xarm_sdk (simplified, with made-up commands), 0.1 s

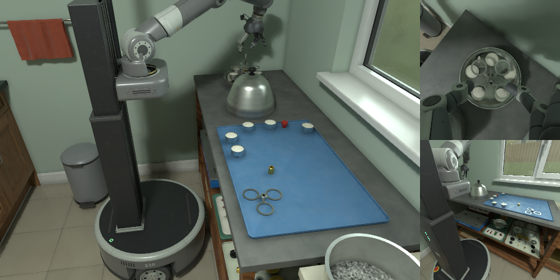R 620 467 999, -19 27 -94, 83 56 -1, 63, tips 0 -44 176, 30 124 157, 0 42 178, -30 124 157. Base. Camera 178 -1257 1508, 11 84 -54, 99 -14 -2
arm.set_servo_cartesian([620.4, 467.2, 999.2, -179.6, -19.5, 124.0])
arm.set_gripper_position(354)
arm.move_thumb(0.0, -44.3, 176.1)
arm.move_index(30.3, 124.4, 157.3)
arm.move_middle(0.0, 42.4, 178.0)
arm.move_ring(-30.3, 124.4, 157.2)
base.move(0.0, 0.0, 0.0)

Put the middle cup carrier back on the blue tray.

arm.set_servo_cartesian([622.6, 473.2, 993.0, -180.1, -19.8, 124.8])
arm.set_gripper_position(357)
arm.move_thumb(0.0, -44.7, 176.1)
arm.move_index(30.3, 124.4, 157.4)
arm.move_middle(0.0, 42.7, 178.0)
arm.move_ring(-30.3, 124.4, 157.1)
